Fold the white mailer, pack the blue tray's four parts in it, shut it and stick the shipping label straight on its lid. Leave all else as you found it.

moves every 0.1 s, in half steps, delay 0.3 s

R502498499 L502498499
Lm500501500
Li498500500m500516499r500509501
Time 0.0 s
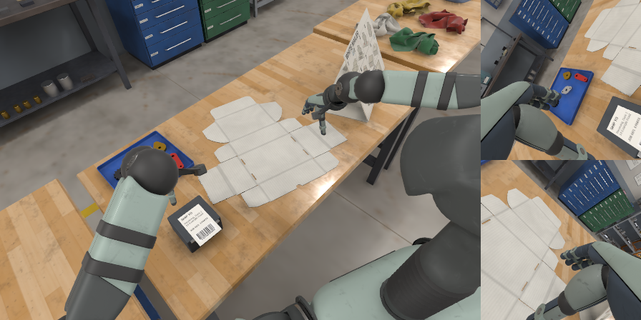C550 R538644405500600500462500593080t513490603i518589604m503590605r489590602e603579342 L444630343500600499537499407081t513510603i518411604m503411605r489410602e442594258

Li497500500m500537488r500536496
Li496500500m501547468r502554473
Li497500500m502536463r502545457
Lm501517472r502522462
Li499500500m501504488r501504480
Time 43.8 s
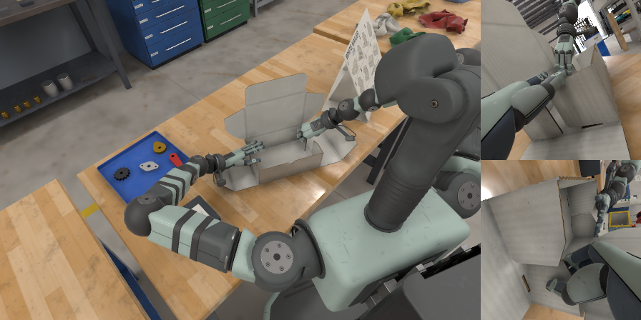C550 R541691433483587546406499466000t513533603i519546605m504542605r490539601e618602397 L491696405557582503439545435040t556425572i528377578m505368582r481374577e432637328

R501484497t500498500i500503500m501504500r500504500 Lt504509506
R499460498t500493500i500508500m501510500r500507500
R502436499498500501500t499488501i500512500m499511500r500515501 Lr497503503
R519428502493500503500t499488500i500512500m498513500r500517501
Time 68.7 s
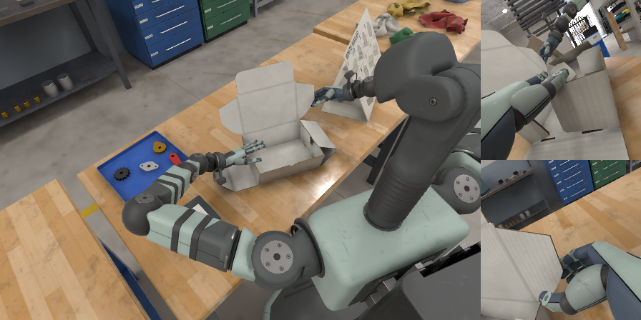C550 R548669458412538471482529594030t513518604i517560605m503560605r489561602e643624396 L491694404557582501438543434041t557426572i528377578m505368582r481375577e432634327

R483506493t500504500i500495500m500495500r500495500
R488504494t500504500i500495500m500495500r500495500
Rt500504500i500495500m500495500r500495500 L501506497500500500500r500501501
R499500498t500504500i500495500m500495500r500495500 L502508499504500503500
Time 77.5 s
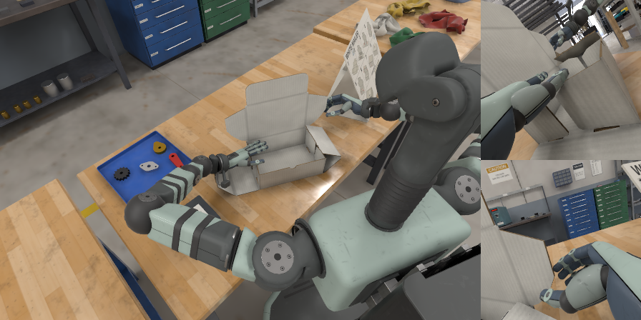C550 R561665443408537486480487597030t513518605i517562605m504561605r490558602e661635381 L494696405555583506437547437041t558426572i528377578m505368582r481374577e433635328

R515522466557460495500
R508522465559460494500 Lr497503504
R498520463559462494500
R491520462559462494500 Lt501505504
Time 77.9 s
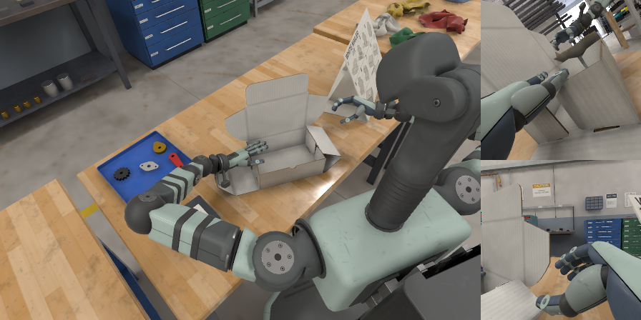C550 R570668437414547480458457580044t513511605i517567605m504568605r490568602e665639375 L494696405555583506438546437041t557426572i528377578m505368582r481376579e433635328

R486522462556460493500 Lt501504504
R482522462556460493500
R477522462557462495500 Lt501504504
R479520466555466494500e483484519
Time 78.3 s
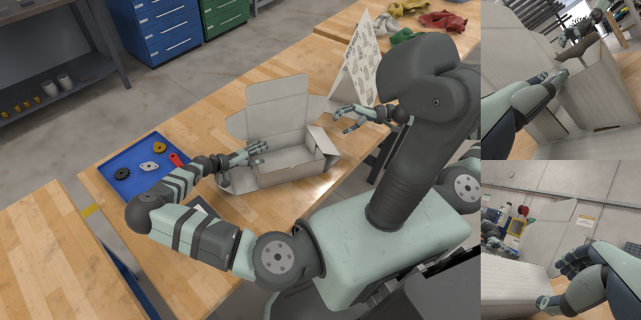C550 R570673429422560480437432538044t513511605i517567605m504568605r490568602e663638379 L494696405555583506437547437041t557426573i528377578m505368582r481375578e433635328

R487512477536478496500
Lt502504503
R499500498502498499500
hold
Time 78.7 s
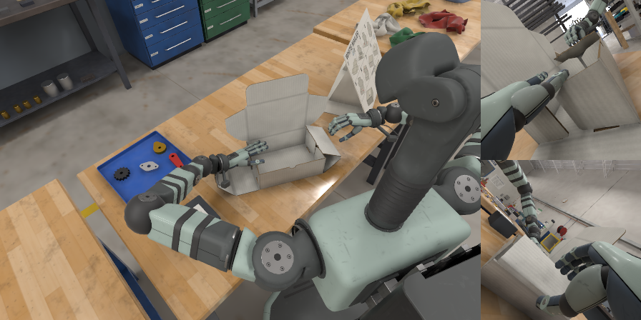C550 R566678422430570487430429490044t513511605i517567605m504568605r490568602e659635384 L494696405555583507437547438041t557426573i528377578m505368582r481375578e433635328

R497500499 Lt502504502r497505505
R492510497499500503500 L500522491489500501500t503504502
R486522494499500507500 L500520491484500499500
R481526493499500507500 L500516491483500497500
R480522494498500505500 L500516491483500497500r497503504
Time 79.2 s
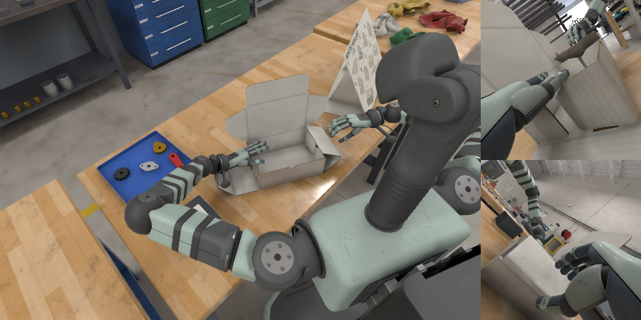C550 R566679422430571488431429487044t513511605i517567605m504568605r490568602e658634384 L494696405555583507437547438041t557426573i528377578m505368582r481376579e433635328

R480514494 L501516493483500497500t501503502r497503504
R480506496 L499516494486498498500t501503501
R488502497 L499518494488498499500t500501501
Rm499500500 Lt499500501
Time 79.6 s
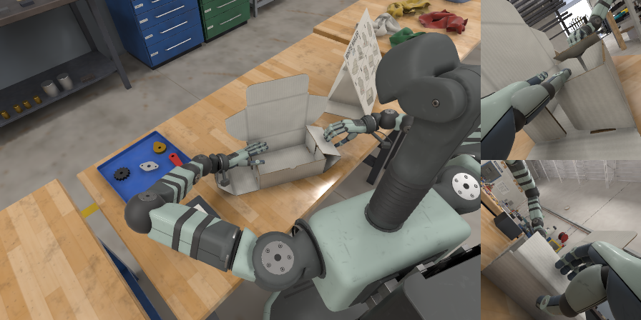C550 R562683420427567487434426488044t513511605i517567605m504568605r490568602e655637388 L494696404556583501438543435043t560428574i528377578m505368582r481376578e433635328

R497500499 Lt500501501
Lt498499500
Rm500499500 Lt498499500
Lr496505505
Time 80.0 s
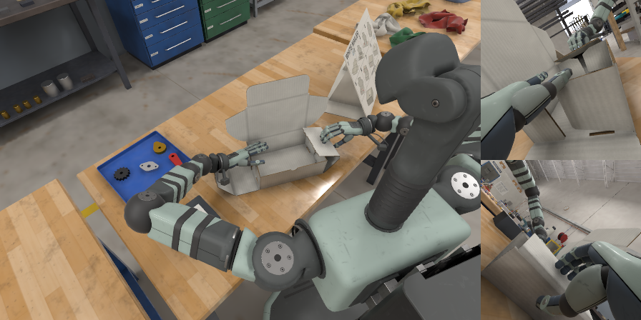C550 R559684420427567487434426488044t513511605i517567605m504568605r490568602e654637389 L494696404557582499438542434044t561429574i528377578m505368582r481375578e433634328

Lt498499501
R498500501 Lr496504505
Lt498499500
R498502501
Lt499499500r495505506
L498520496488500499500
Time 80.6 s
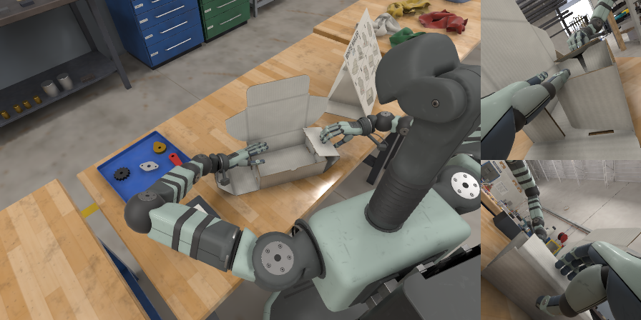C550 R559684420427567486434426488044t513511605i517567605m503567605r490568602e654637390 L494696403557582499438542434042t558427574i528377578m505368582r481376578e433635328

R497500499m500501500
R493496499 L497522499494500501500
R488492499 L496524502496498502500
R486490498501500497500 L496524502496498500500r495505506e502516508
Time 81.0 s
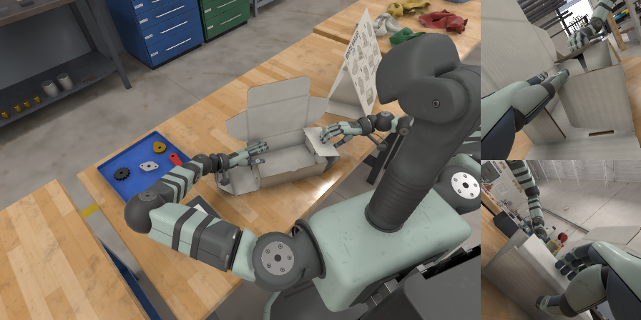C550 R559684420427567487434426488044t513511605i517567605m503567605r490568602e653637390 L494696403557582499438542434041t557426573i528377578m505368582r481375578e433634329

R486490498500500496500 L496524502496500500500e502518508
R485488496501500493500 L496524502496500500500
R483488497501500493500 L496524502494498501500
R488494499t500501500
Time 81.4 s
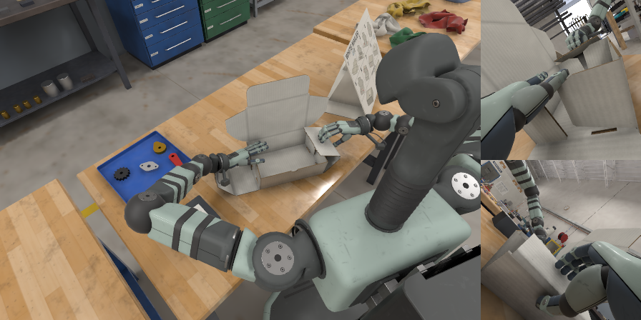C550 R557683419427567487434426488044t513511605i517567605m503568605r490568602e653636390 L494696404556583503438544436040t557426573i528377578m505368582r481376578e433635328

R495498498
Lt500501500
hold
R496500500501500497500t500502500
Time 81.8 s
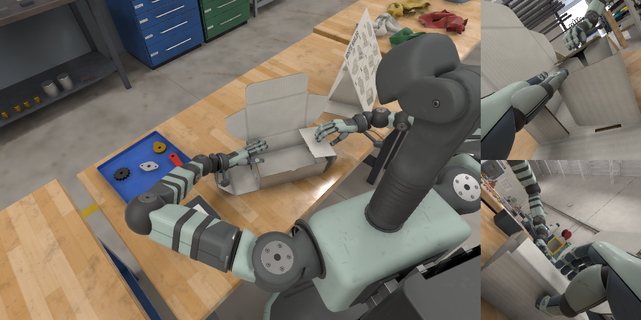C550 R554681419430570487431429487045t513510605i517567605m503568605r490568602e652633391 L493696405555583506437546437040t557425573i528377578m505368582r480376579e433636328

R480496496501500493500 L498524496491500500500t502503501
R464494491502500490500 L498524496493500499500
R459498489 L498526496493500499500t501502502r497504505
R460506491501500497500t500502499 L498526496494500501500t503503502
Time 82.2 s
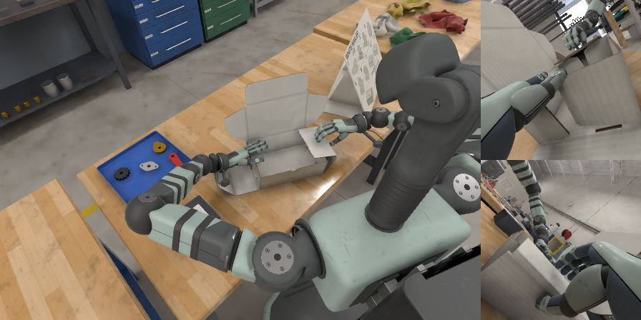C550 R554681419431571487430429487045t513510605i517567605m503568605r490568602e652633391 L493696406555583506437546437039t556424572i528377578m505368582r480376579e433636328

R475512494502496490500
R488514497504494480500 Lt502503502
R488518497507496472500m500499500 Lt502504503
R488522497506498466500 Lr498505505
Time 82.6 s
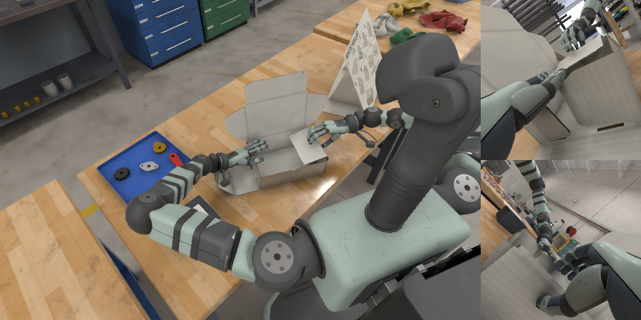C550 R546681417434574488427433486044t513511604i517567605m503568605r490568602e647630394 L493696406555583507437547438039t556425571i528377578m505368582r480375578e433636329

R489522496506500466500t500502501 Lr498505505
R489520496506500471500e470468508 Lr498505505
R493514499504500480500e481486507 Lt502504503
Re493496503 Lr497504503
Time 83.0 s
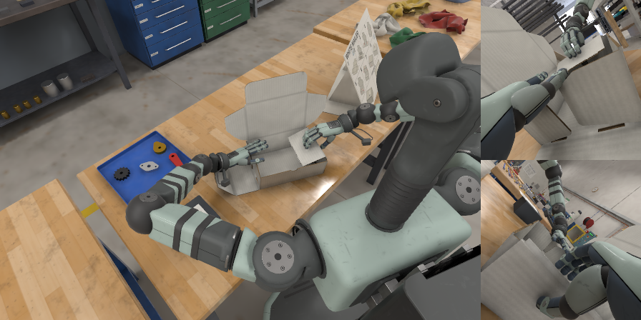C550 R545685416450586489416449482044t512510604i517567605m503568605r490568602e642623396 L493696406555583508437547438040t557425572i528377578m505368582r480376578e433636329

Rt501505500 Lr497504502
Lt503504503r497503501
Rt501502500i500499500r500499500
R499506498502500495500t500501500i500495500r500495500 Lr497501501
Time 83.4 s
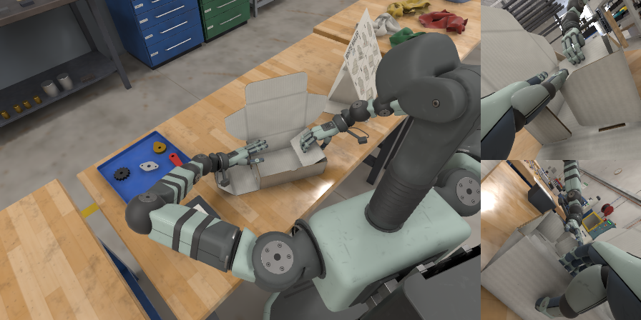C550 R544687416464593492409463480046t512509605i517567605m503568605r490568602e638619398 L493696406555583508437547439041t557426573i528377578m505368582r481377581e433636329

R499508498503500488500
R497510499503500483500i500501500r500495500
R500510500504500480500t501515498i500496499m500496499 Lt502504502
R502508499505500482500t502529493i500487497m500492498 Lr498505506
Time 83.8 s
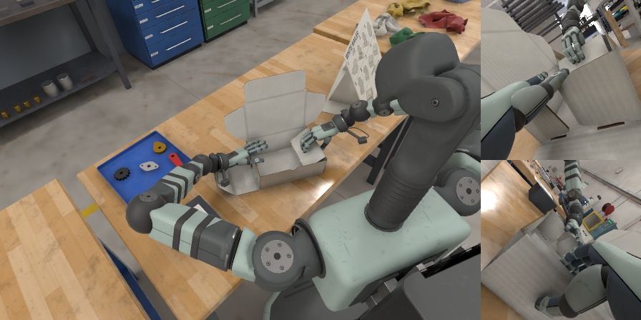C550 R544688416465593493409464480045t513509605i517566605m503568605r490567602e637618398 L493697407555583507437546438041t558426573i528377578m505368582r480377578e433636329

R502508499503500483500t504539487i500479495m500489497r500494499 Lr498505507
R500504500503500483500i500483496 Lt504506503r498505507
R496504500503498483500t503534486i499480494m501490498r500494499
R496506500504500485500t503533486i499479494m501489498
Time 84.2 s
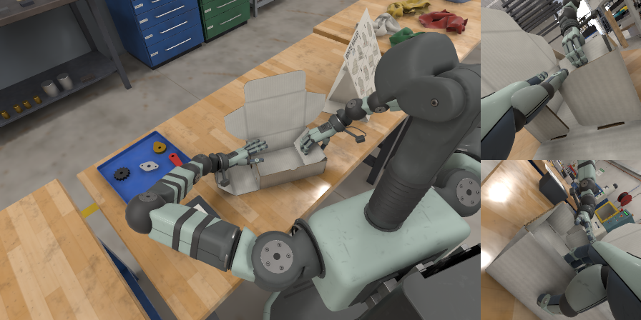C550 R545690416478598496405478479034t513516604i517561604m503564604r490562602e633613398 L493697407555583507437546438040t556425572i528377578m505368582r480375577e433636329

R500506500504500489500t503534485
R503508501502500490500m500491498r500496499
R504510500499500489500t503536484i499482494
R505512502500500491500
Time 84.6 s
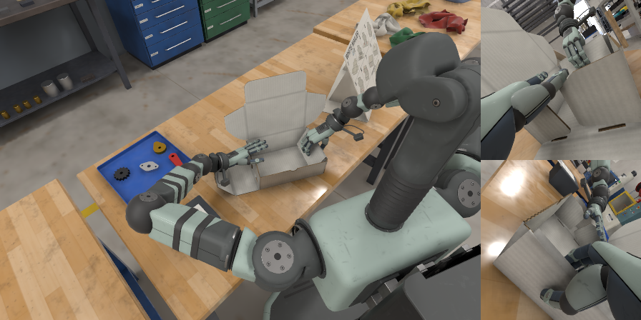C550 R546691416490599498403490479025t513520604i517557604m504558603r489558602e627608398 L493696407555583507437547438041t557426572i528377578m505368582r480376578e433636329

R507514501 Lt504506503
hold
R508516503 Lt504505503r499504505
Lt503505503
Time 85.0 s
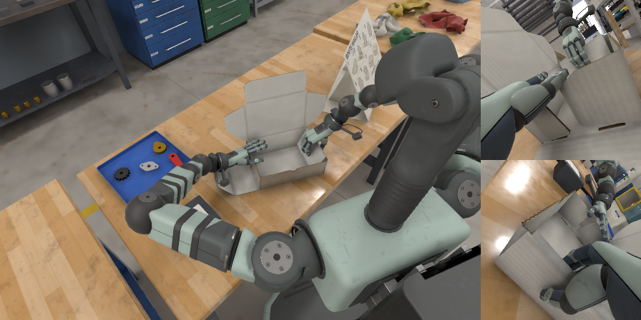C550 R546691416495600500403495478024t513520604i517556604m503558604r489557602e625606398 L493696406555583507437547438041t557426572i528377578m505368582r480376578e433636329

hold
hold
R508518503 Lt502504503
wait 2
Lt501504503
hold
Lt501503503r498505506
Lt501503503
hold
R510520502
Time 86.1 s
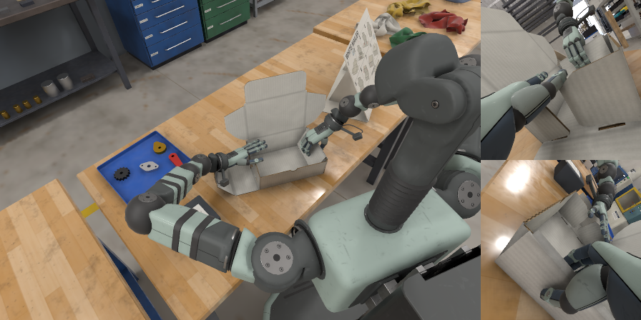C550 R546691416494600500403494477024t513521604i517557604m503558604r489557602e625607398 L493696406555583507437547438040t556425572i528377578m505368582r481375578e433636329

hold
R510522502 Lt501502502
Lt502503502
Lt502502502
hold
Lt502503502
hold
Lt501502501
Lt503503501
R510524502
R510526502
Lt503503501
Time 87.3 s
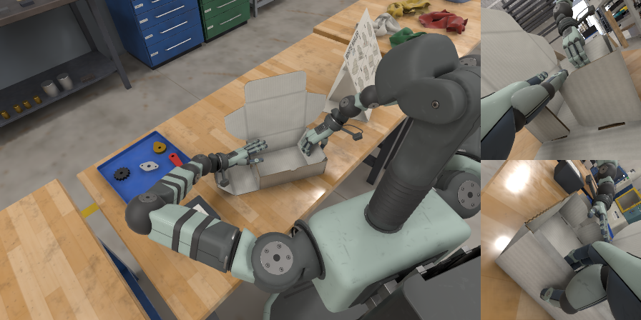C550 R546691416494600500403494477024t513521604i517557604m503558604r489557602e626607398 L493696406555583507437547438040t556425573i528377578m505368582r481375578e433636329

Lr498505507
hold
hold
Lt502503502
Lr498506507
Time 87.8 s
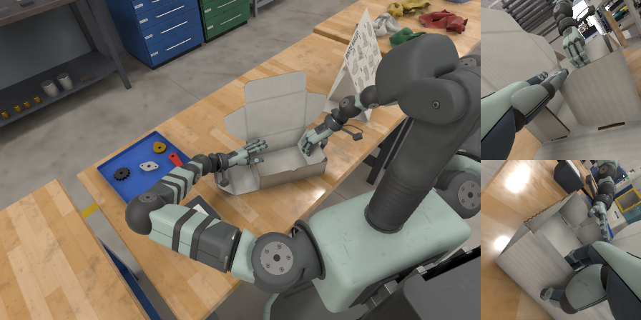C550 R546691416494600500403494477024t513521604i517557604m503558604r489557602e626607398 L493696406555583507437547438041t558426572i528377578m505368582r481375577e433636329

R510524502t502527490i500486496m500493499
R509516500498504496500t501510498i500495499m500497500r500499500
R506508499496504497500t500499500i500500501m500501500r500501500
R504504498496502500500i500501500 Lt500501501
R501504497
R498504496499500503500t500500499m500501500r500501500
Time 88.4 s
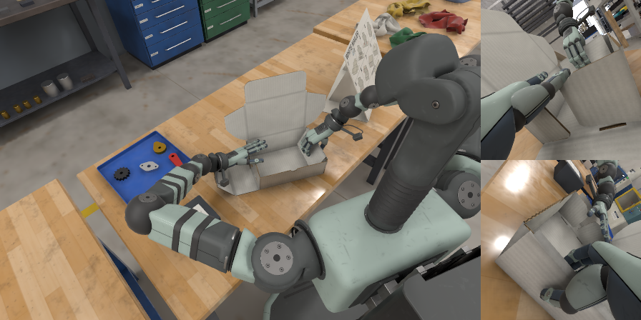C550 R546691416494600500403494478025t513520604i517557604m503559604r489558602e626607398 L493696407555583508437547438042t559427573i528377578m505368582r481376579e433636329

R496504497499500503500t500498500i500502500m500503500r500503500
Rt501497499i500504500m500505500r500505500 Lt499500501
Rt501497500m500503500r500503500 Lr497505505
Rm500501500 Lt500501501r497504503
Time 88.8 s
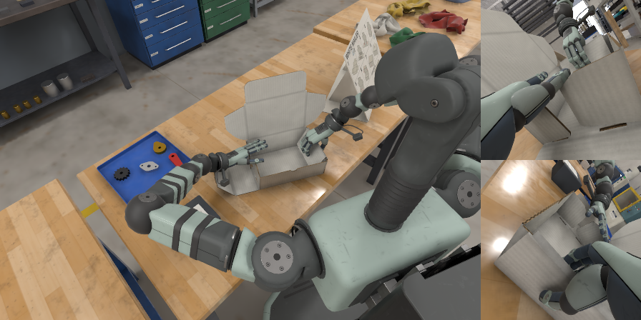C550 R546691416492600499403492479029t513518604i517559605m503560604r489559602e627607398 L493696407555583508437547439042t559427573i528377578m505368582r481376579e433636329

Rt500499500m500498500
Rt500501500i499500500 Lt501502501r496503501
Rm500498500 Lr496503501
Ri500499500m500498500 Lt502503501r495502500
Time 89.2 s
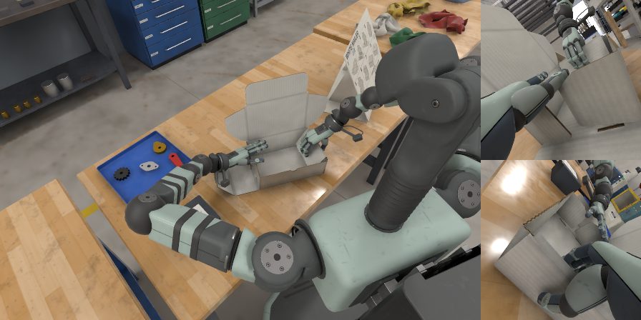C550 R545691416492600499403492479037t513514604i517563605m503564604r489563602e627608398 L493696406555583508437547439041t557426573i528377578m505368582r482378581e433636329

Rt499500501i501501501m500502502r501501500 Lr495501498
Rt499504500i501499500m500501501r501498500 Lt503503502r495500497
Rt500511499i501496500m500499500r500496500 Lt503503502r495500497
Rt501513497i500493499m500497499 Lt503504502r495500497
Rt501508499i500496500m500498500 Lt502504502r495500497
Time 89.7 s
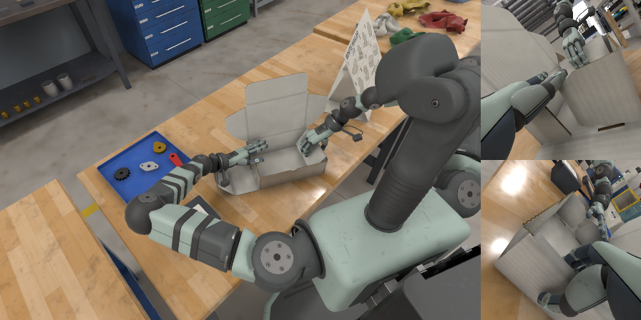C550 R545691416492600498403492479036t513515604i517564605m503563604r489563602e626608398 L493696406555583508437547439040t556425572i528377578m505368582r481377580e433636329

Rt500507499i500497500m500498500r500496500 Lr496501498
R497500499t500503500i500499500 Lr496501499
Rt500502500i500501500r500498500 Lr497501499
Rt500501500m500501500 Lr497501499
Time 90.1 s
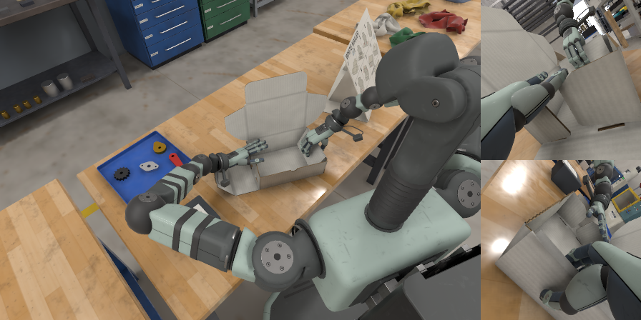C550 R546692416492600498403492479029t513520604i517560605m503562604r489560602e627608398 L493696406555583508437547438040t557425572i528377578m505368582r480374575e433636329

Rt500501500i500502500 Lr497502499
Rt500501500 Lr497502500
Rt500501500
Lt504506504r499503503
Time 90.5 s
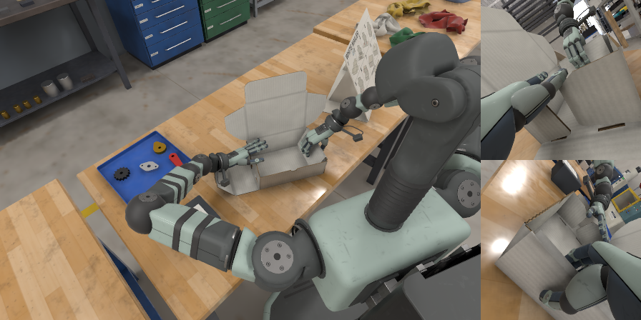C550 R546692416492600498403492479030t513518604i518560605m503561605r489558602e627608398 L493696406555583507437547438040t557425572i528377578m505368582r480373574e433636329

Rt499501500
L503516492t504506505r500503505
L503506492r500502505
Ri500501501 L502494490498500501500t504507505r501503506
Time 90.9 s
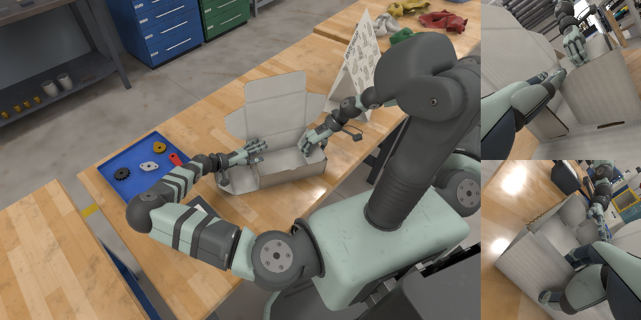C550 R545692416492600498403492479032t513517605i518561605m503562605r489558602e627608398 L493697407555583506437546437039t556424571i528377578m505368582r478374573e433636329

Rt500501500 L500480487505502502500r501504507
Ri500501500 L500470482512504503500t503505502
L499470476522504505500t500499499r501500501
L500480473526504508500t498496497r501498498
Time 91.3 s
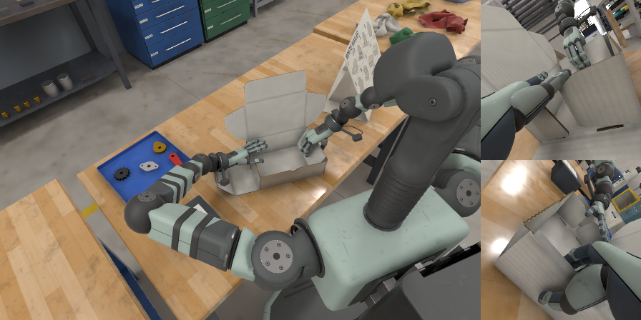C550 R545692416492600498403492479033t513516605i518562605m503562605r489558602e627608398 L493696406554584505437545437044t559429575i528377578m505368582r479376578e433635328

L499494479523504507500t497495497
L498504487520504504500
L499506494510502502500
Rr501500500
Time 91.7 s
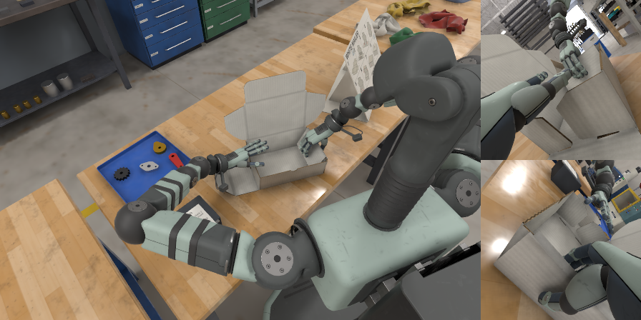C550 R545692416492600498403492479033t513516605i518563605m503562605r489558602e627608398 L493691401551584517433552447044t559429574i528377578m505368582r480377580e431633321

hold
hold
L497504499503500501500
L493508503
Rr499500500 L495512504
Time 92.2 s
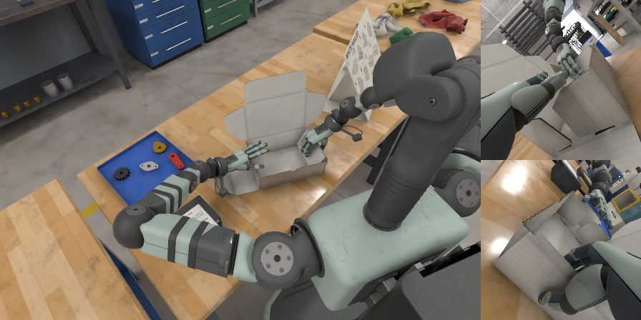C550 R545692416492600498403492479033t513516605i518563605m503562605r490559602e627608398 L492691400550584522432554451042t558427573i528377578m505368582r480376579e430634319

L498512505497500499500
L498514505492500497500
L498518505490500498500
L500520504488500497500
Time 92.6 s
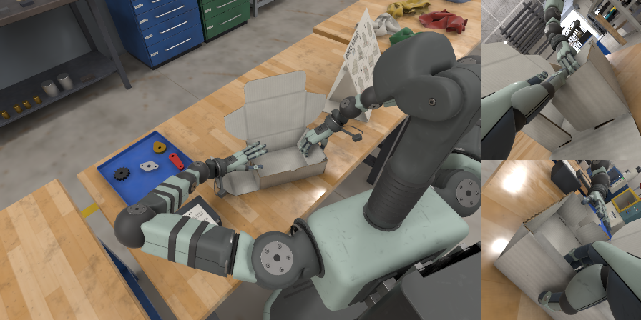C550 R545692416492600498403492479033t513516605i518563605m503562605r490559602e627608398 L491693401550583523432555451040t558426572i528377578m505368582r480376579e430634320

L501518502486500498500t501503503
L502516495483498497500
L502516490482498495500t501504504
L505516487480500496500t500504504
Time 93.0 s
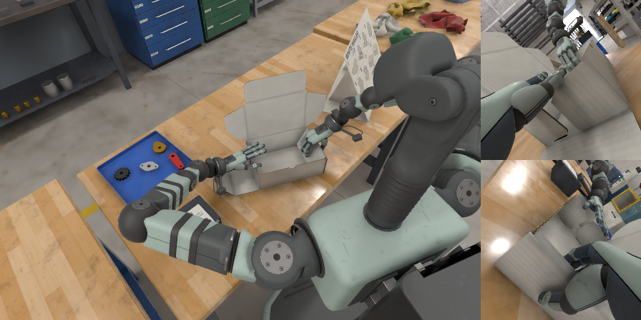C550 R545692416492600498403492479033t513516605i518563605m503562605r489559602e627608398 L491696403553583516433552447038t556423570i528377578m505368582r480376579e431635323

L507518483481500498500t500505505
L507520483481500498500
L506522486484500499500t503507505
L504522489t503507505r497503504
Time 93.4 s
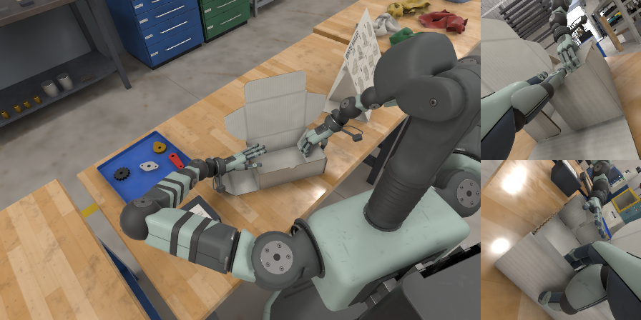C550 R545692416492600498403492479033t513516605i518563605m503562605r489559602e627608398 L492696401556583506435548441038t556424571i528377578m505368582r482374576e431635325

Lr496504505
Lt504508506
Lr495505506
Rt500504499i500498500 Lt504508507
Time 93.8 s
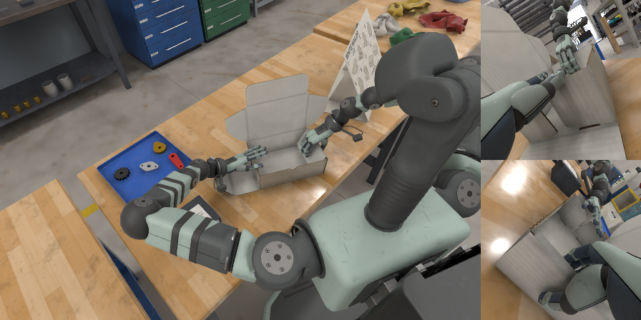C550 R545692416492600498403492479033t513516605i518563605m503562605r489559602e627608398 L493696399557582501435545439039t555424571i528377578m505368582r483373575e431635325

R500502500t501516496i500491498m500496499r501498500 Lt504508507r495505505
R501504502501500497500t503529490i500484496m500492498r501496499 L501524493t502508507r495505505
R501504502500500496500t504537484i499481494m501490497r501495499 Lt503508507r495504505
R500502500500500496500r500495499
R497502499503500496500t503526487i499487495m500492498 Lt503509506
R497500499503498496500t503522489i500485494m500493499r500497499 L497524493492498502500
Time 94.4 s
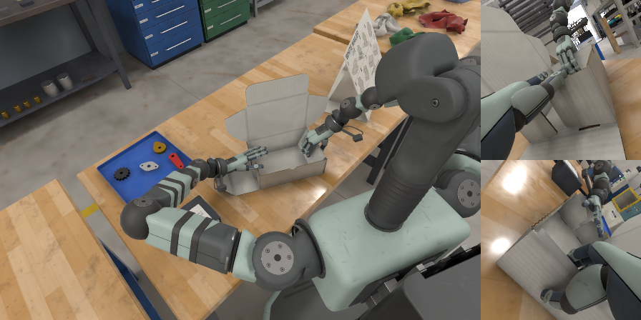C550 R546692416493600499402493479022t513522603i518556604m503559604r490558602e626608398 L493696399557582501435545439040t557425572i528377578m505368582r481377579e431635325

R498500501i500484494r500497500
R501500502t504523488i500483493m500493498
R503500501t504525487i500482493m500492497 Lt503507505r496505506
R504502503m500491497r500497499 Lt503506505
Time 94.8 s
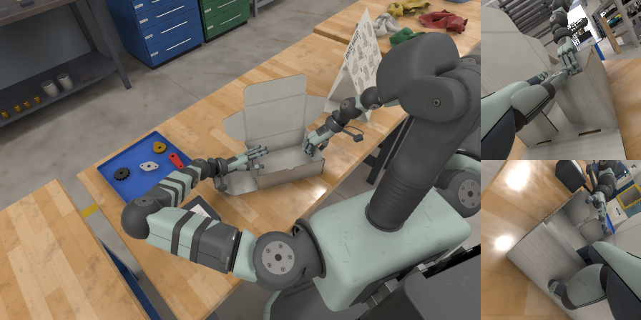C550 R547693416496600499402496479004t513534601i516550603m504552602r490553601e625607398 L493696399557582501435545439041t557427573i528377578m505368582r481375577e432635325

R504504503i502481492r500496499
Ri498480491m501490496 Lt503507505
R504506500 L499526494r496506506
hold
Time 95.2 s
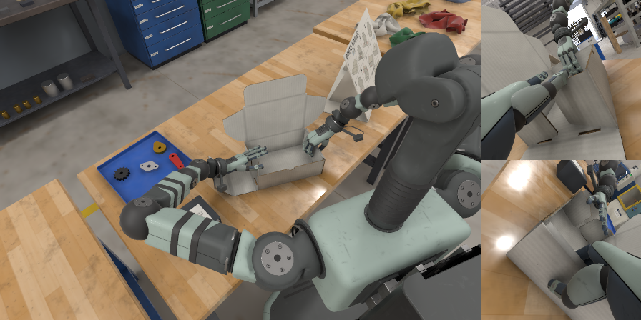C550 R547693416496600500403496478003t513535601i518550604m503551603r490552602e625607398 L493696399557582501436545438042t557427573i528377578m505368582r481375578e431635325

Lt502507505
hold
Rt502523489i497485494 Lt503507505r496502503
R503512496498502501500t501518492i497487495m500492497
R499518494t500515494i497489496m500493497 Lr496502503
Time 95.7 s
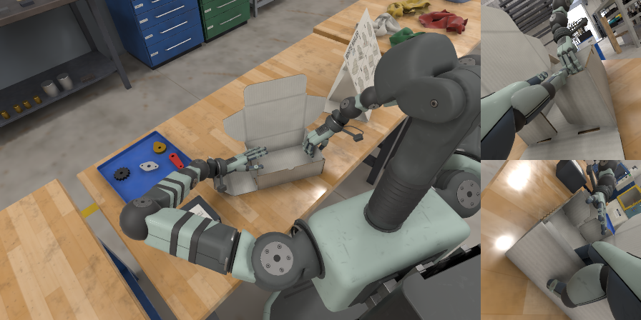C550 R547693417496600500402496478003t514534602i520549604m504551603r489552602e626607398 L493696399557582501436545438041t557426572i528377578m505368582r481378581e431635325

R502526495498500501500t501513495
R503534496t502515494i499492497m500497500r500499500 Lt503507505
R504540498t503514494i500493497
R504536498t503513495i500493498
R504528498t503512496i500493498
